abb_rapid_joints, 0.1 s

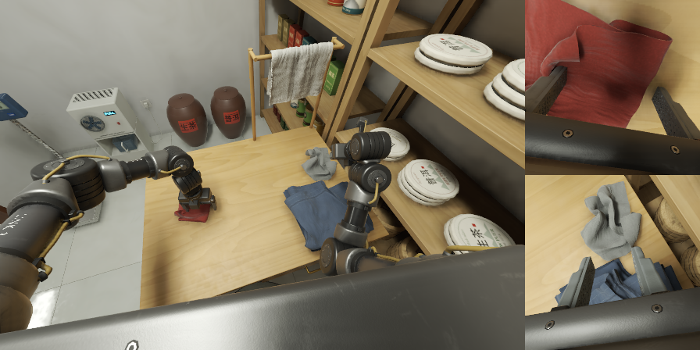R joints 17 -4 22 122 -19 -102 3, 540 -356 1021, 56 -12 -82, -17 -99 3, 45. L joints 67 20 -102 76 -67 -17 141, 511 189 814, 0 4 -100, -7 -100 -4, 102. Torso joints 860. Base. Head -9 54. Camera 121 -11 1546, 58 -9 -81, -15 -99 0
T_ROB_R: MoveAbsJ [16.6,-4.4,21.7,122.0,-18.8,-101.7,3.5], vmax, fine, tool0;
T_ROB_R: g_MoveTo 45.0;
T_ROB_L: MoveAbsJ [67.2,19.9,-101.8,75.5,-67.4,-17.0,140.7], vmax, fine, tool0;
T_ROB_L: g_MoveTo 102.3;
Set_torso [860.4];
Set_base [0.0,0.0,0.0];
Set_head [-8.5,54.4];

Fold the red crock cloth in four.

T_ROB_R: MoveAbsJ [16.6,-4.4,21.6,122.0,-18.8,-101.7,3.7], vmax, fine, tool0;
T_ROB_L: MoveAbsJ [67.4,19.9,-101.8,75.7,-67.9,-17.1,141.1], vmax, fine, tool0;
T_ROB_L: g_MoveTo 102.2;
Set_head [-8.6,54.3];
